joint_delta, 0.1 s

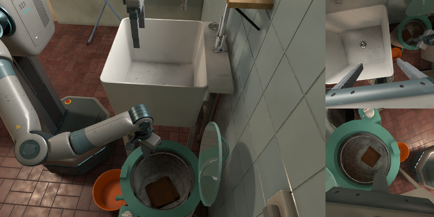R joints 44 46 -42 88 57 -97 -32, 629 -412 694, 3 -2 -100, -85 52 -4, 0. L joints 106 5 -85 84 -75 98 -100, 576 -76 1053, 0 0 -100, 0 -100 0, 128. Torso joints 620. Camera 727 -837 1539, -5 63 -78, 100 8 0

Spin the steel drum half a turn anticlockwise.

R555416459380462535409500
